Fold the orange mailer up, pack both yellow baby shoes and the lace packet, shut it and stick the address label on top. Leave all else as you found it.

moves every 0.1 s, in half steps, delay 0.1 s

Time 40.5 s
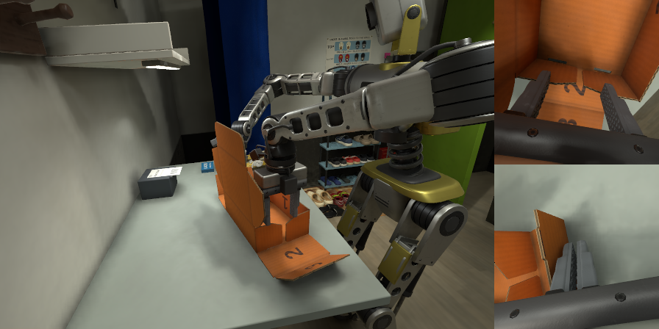C521 R476592449473578444465546582004e528517531 L514583378499600500592501539063e562508328

R519434451507498502540e486446478
R525450437523498511522e471434450
R528468430527500513526
R531488428518500507500
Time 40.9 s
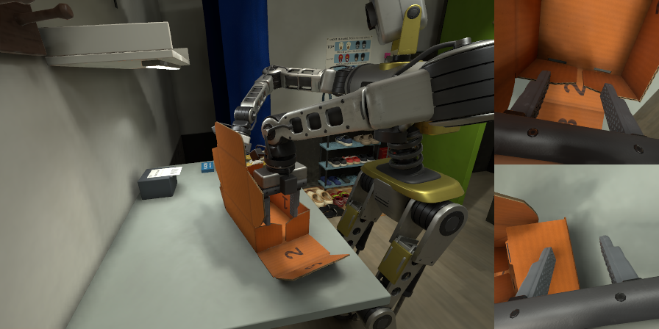C521 R481579438471581449463540584069e527509528 L514583378499600500592501539063e562507328

R530502429507500502500
R523516441
R518524454503500500500
R512536469512500503500
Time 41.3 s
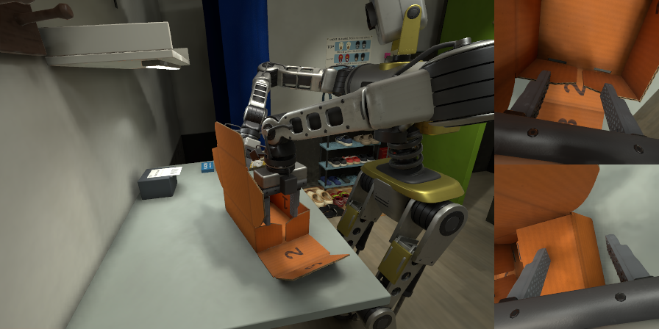C521 R486580425469583454462534586070e520506515 L514583378499600500592501539063e562508328

R506544481522500509485
R501550492531500515500
R497554500536500516493
R495552504531500512500e489506434
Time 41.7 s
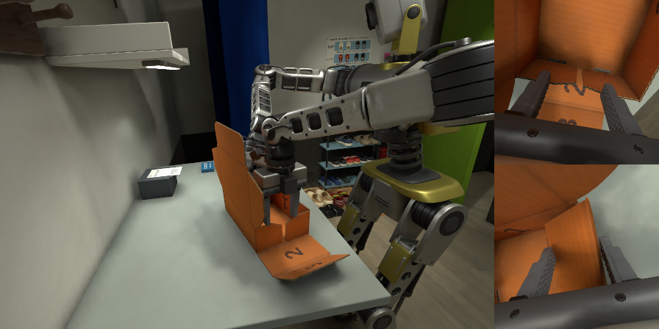C521 R488588421462587469460515590049e516508504 L514583378498600500592501539063e562508328

R494550509524500509488
R493530510515500507500
R491514514510500503490
R490504520509500506500
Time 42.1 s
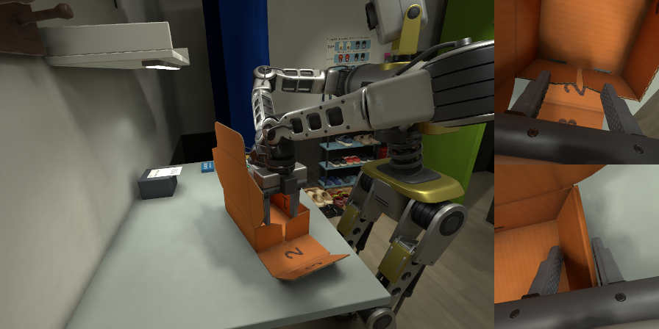C521 R488596422457588482459499591031e515509493 L514583378498600500592501539063e562508328

R488500521515500511490
R487500519519502513500
R489504513518502514497
R492514509513502511500
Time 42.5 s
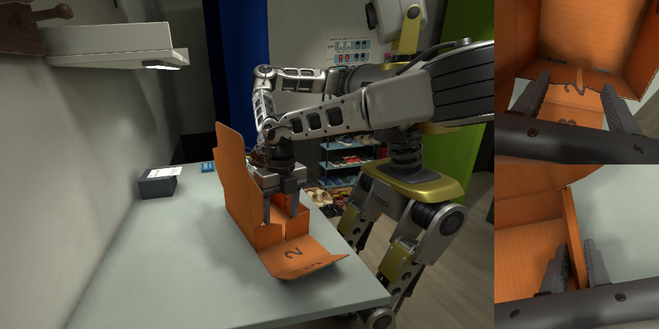C521 R487596425451587490460488591020e515508491 L514583378498600500592501538063e562508328

R494528505
R495540504
R495550504
R497550502
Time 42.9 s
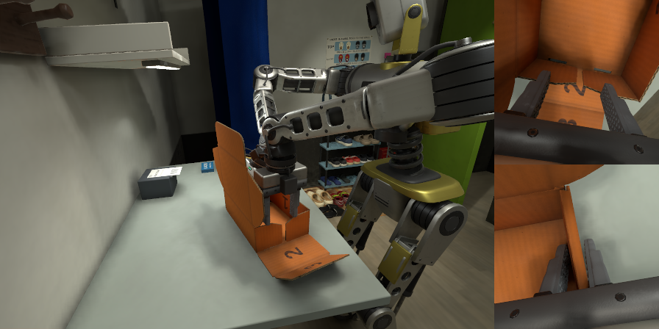C521 R486597426448585493461483591021e514509488 L514583378498600500592502539063e561508328

hold
R496542501498496504507
hold
hold
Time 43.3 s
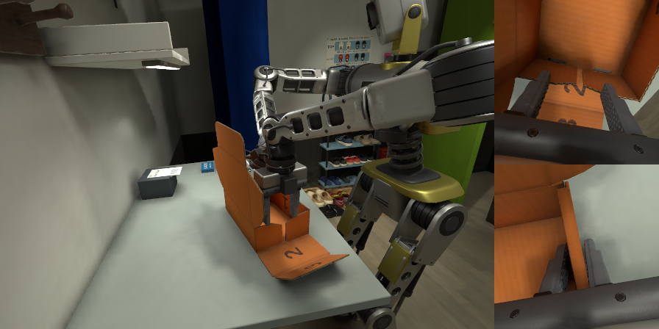C521 R486598426450586495461483591021e514510488 L514583378498600500592502539063e561508328

hold
hold
hold
hold
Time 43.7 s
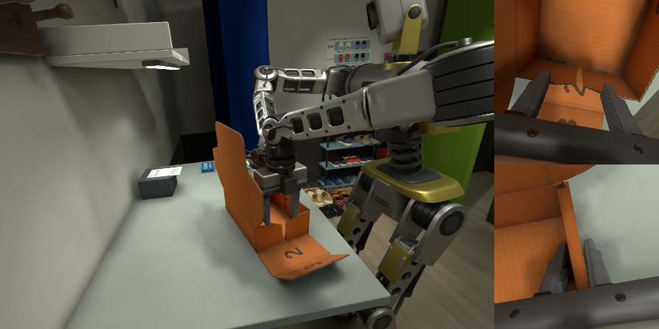C521 R486598426450586494461483591021e514510488 L514583378498600500592502539063e562508328

hold
hold
R496534501500498503500 L514514499502490499500
R496530501 L522494499504478505497
R497524502 L527460500507458517500
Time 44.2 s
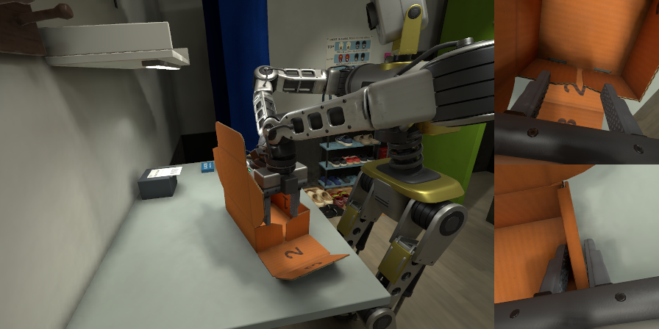C521 R486598426450587494461483590021e514509488 L514583378498600500591502541063e562508327

R496520505 L524428499513440525488
R496518505 L517432493519426523500
L504450485525420521488e562486462
L496464481530416520500e558496467
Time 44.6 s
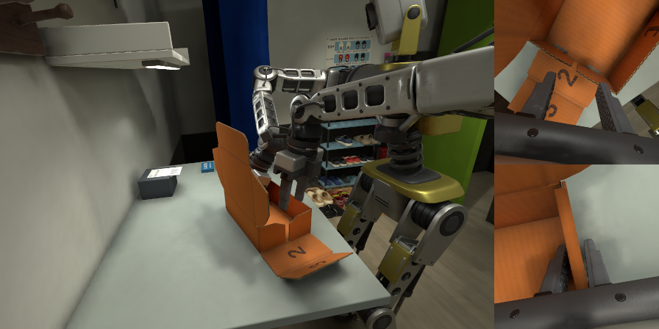C521 R487598426451587494460484590020e514509488 L520571377482598506566508574050e574503318

L493470478531416519489e555504470
L491476474531416519500
L491482467531416519488
L498494450531418519500
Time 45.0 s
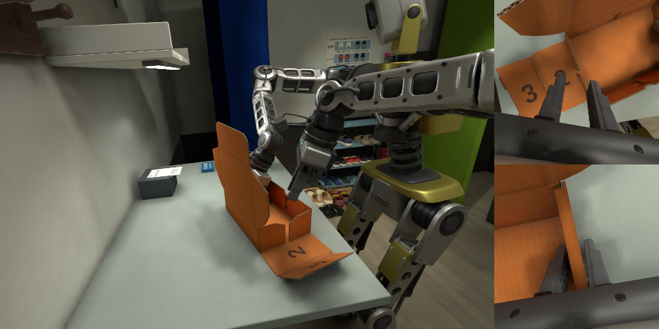C521 R486598426451587494460484590020e514509488 L519564372462592510510494599027e586504312

L505504432529426516492
L513524416520454510500
L520544409508482504500
L522554405
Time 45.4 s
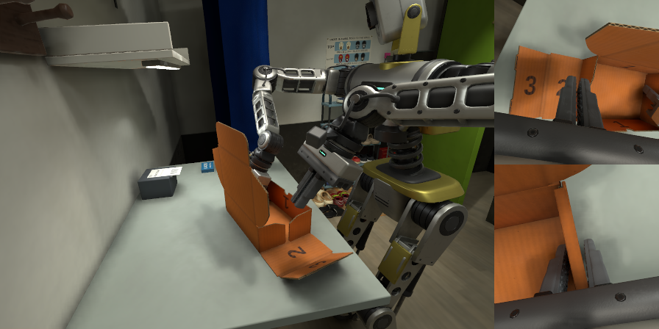C521 R486598426451587494460484590020e514509488 L520564358448585505464473589004e601510306

L521558407
L518572423
L513586443
L502598476
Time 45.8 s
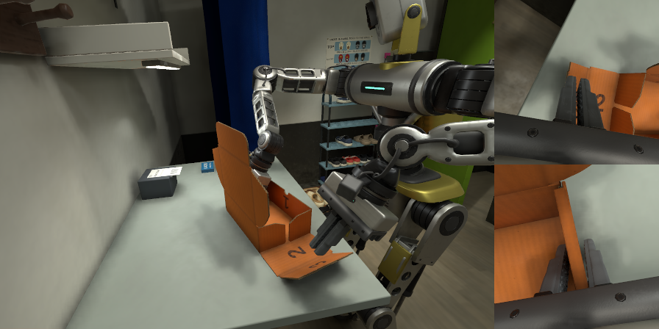C521 R486598426451587494460484590020e514509488 L525577339447585504462472588004e617516305

L493600508500498500500e456510498
L481572539504498502500
L473534557508500504500
L472508560514500505500
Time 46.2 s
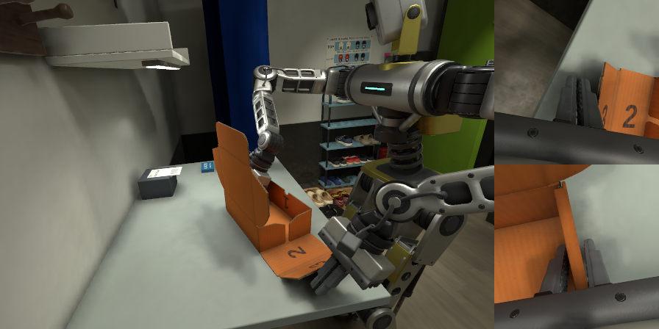C521 R486598426451587494460484590020e514509488 L524596339447584505462471588004e610519305

R497520502 L474492556519500509506
L481462539528500511500
L487436527531500512534
L482426530512500506500
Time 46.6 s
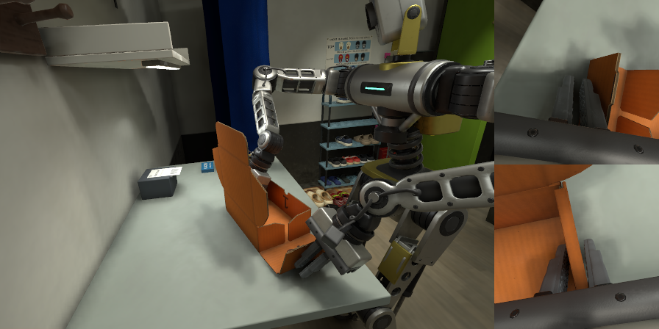C521 R486598426451587494460484590020e514509488 L520594351442580517464456582010e606520305

L475434548490502497517e460478502
L471450561478500491500e416472514
L468468568475500489514e393472524
L468488571481500491500e393484534
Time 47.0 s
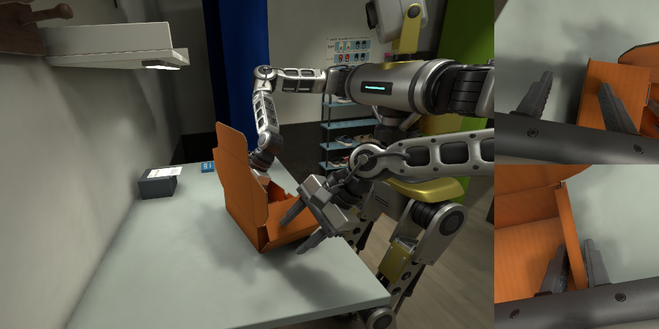C521 R486598426451587494460484590020e514509488 L515580360442580516464457583056e600515306

L466500569e412492532
L473514557
L479524545499500498500
L485538531491500494500
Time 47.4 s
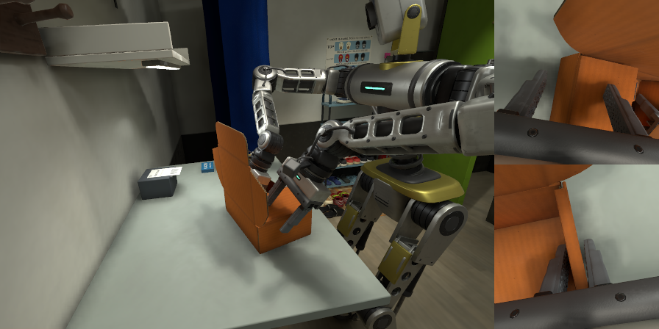C521 R486598426451587494460484590020e514509488 L509579374445583509462466586070e580513313

L489542518478502491485
L493550508469502485500
R498516501498500504514 L497552500465500483492e436500552
R499500498484500495500 L501552494469500485500
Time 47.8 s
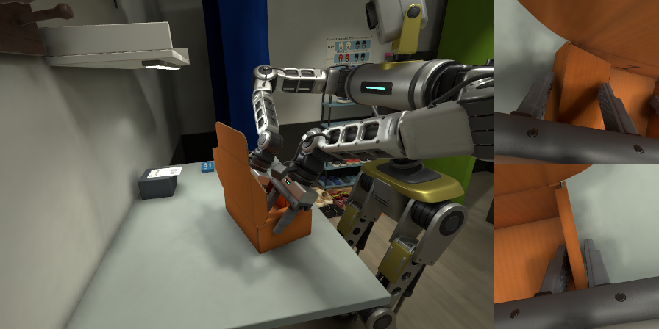C521 R486598426451587494460484590020e514509488 L507587379450587497461481590056e568516321

R502476496471504484500 L503548490476500491490
R515438504473516480500 L505530489485500493489
R531410515485530479500 L508512487492500496488
R537410527489542478500 L509504481489500495500
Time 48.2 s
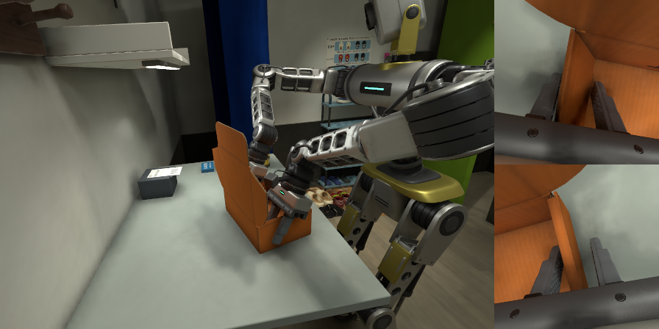C521 R488592426460590484465501594034e515506497 L507596377457588481460500592038e560517329

R531424539488554477504e520456547 L507502482483500497490
R518448559483572477500e521472552 L505502486479500495500
R510470572480588480511e522490563 L504504492478500494500
R505484578480594483500e523502565 L501514494484500495500
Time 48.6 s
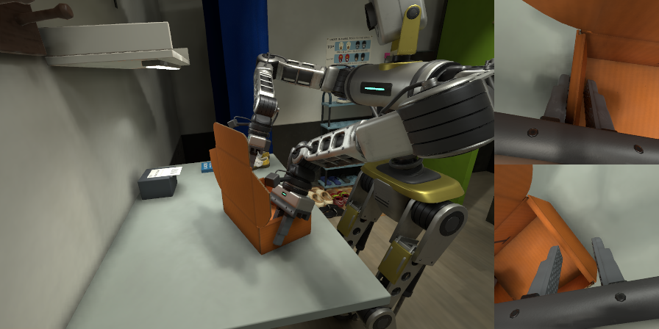C521 R494576435469594489506514599038e520498508 L509596374459587473461510591020e558517330

R502488580480596483511e527504567 L500526497492500499500
R502490580480596483500e531506566 L500540497
R502494580480596483511e536512570 L502550499
R503498582480596483500e543516572 L502550499
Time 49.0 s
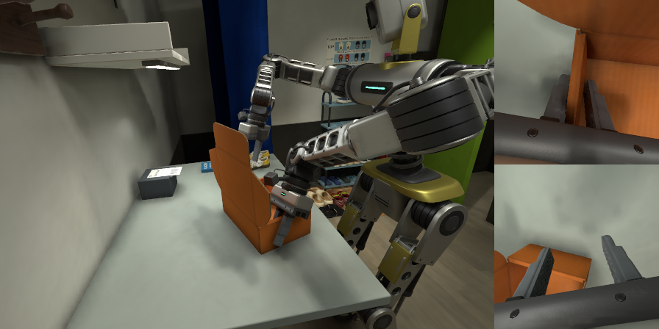C521 R496572452475597493570523568060e526498523 L509597374460585468460516591021e556517333

R504504586481596484509e549516571
R509512593482596486500 L500544497
R512518598482596486506
R519528603483596487500
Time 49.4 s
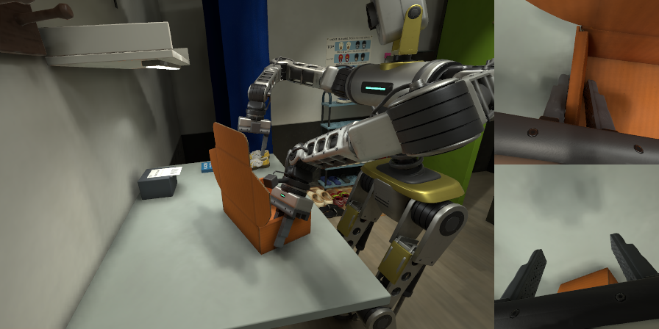C521 R498573472482598494598518501080e536502539 L509598374461587468460515590021e556518333

R522538608485596489500
R525542608486592491500
R524542604487586489500
R518534581491568492500
